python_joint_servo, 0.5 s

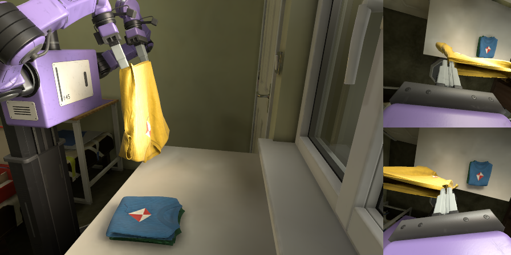R joints 114 34 112 120 -27 -127 -67, 347 -46 1197, 31 12 -94, 40 -91 1, 3. L joints 123 59 105 130 -20 -125 -57, 337 160 1195, 32 -9 -94, 2 -99 10, 3. Torso joints 744. Base. Camera 722 -786 1258, -18 93 -33, 98 20 1
right.servo_j([1.983, 0.592, 1.950, 2.096, -0.474, -2.221, -1.178])
right.gripper.move(0.003)
left.servo_j([2.152, 1.036, 1.830, 2.277, -0.353, -2.185, -1.000])
left.gripper.move(0.003)
torso.move(0.744)
base.move(0.000, 0.000, 0.000)

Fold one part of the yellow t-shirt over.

right.servo_j([1.990, 0.590, 1.947, 2.094, -0.468, -2.226, -1.176])
right.gripper.move(0.000)
left.servo_j([2.154, 1.037, 1.830, 2.278, -0.350, -2.186, -0.998])
left.gripper.move(0.006)
base.move(-0.001, 0.000, 0.000)
